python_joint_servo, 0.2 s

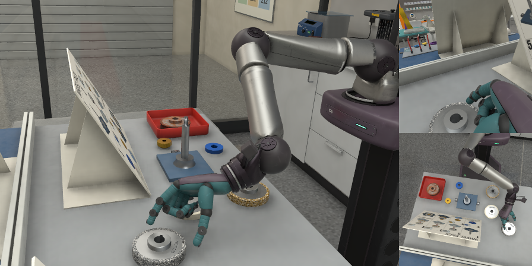R joints 16 85 65 89 27 -68 -20, 711 210 45, 59 41 -70, 68 -72 15, 57, tips 14 -2 125, 15 96 125, 6 44 74, -10 40 66, -21 39 59. Torso joints 718. Base. Camera 935 792 504, -38 -84 -39, -92 40 5
arm.servo_j([0.286, 1.490, 1.126, 1.547, 0.470, -1.180, -0.347])
arm.gripper.move(0.057)
arm.move_thumb(0.014, -0.002, 0.125)
arm.move_index(0.015, 0.096, 0.125)
arm.move_middle(0.006, 0.044, 0.074)
arm.move_ring(-0.010, 0.040, 0.066)
arm.move_little(-0.021, 0.039, 0.059)
torso.move(0.718)
base.move(0.000, 0.000, 0.000)

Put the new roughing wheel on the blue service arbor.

arm.servo_j([0.238, 1.531, 1.106, 1.452, 0.454, -1.143, -0.346])
arm.gripper.move(0.056)
arm.move_thumb(0.015, -0.002, 0.125)
arm.move_index(0.015, 0.095, 0.125)
arm.move_ring(-0.010, 0.040, 0.065)
